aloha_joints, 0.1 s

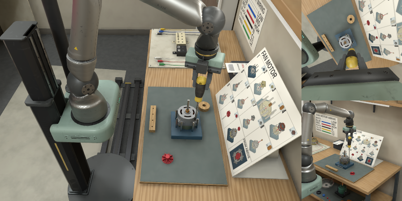R joints -35 10 -51 103 10 70 -90, 470 -76 263, 1 1 -100, 95 -32 1, 31. Torso joints 470. Base. Camera 342 -717 802, -5 72 -69, 100 5 -2
[-0.607, 0.179, -0.892, 1.797, 0.166, 1.227, -1.575, 0.28, 0.470, 0.000, 0.000, 0.000]

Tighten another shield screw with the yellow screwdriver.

[-0.535, 0.165, -0.806, 1.795, 0.146, 1.236, -2.027, 0.20, 0.470, 0.000, 0.000, 0.000]
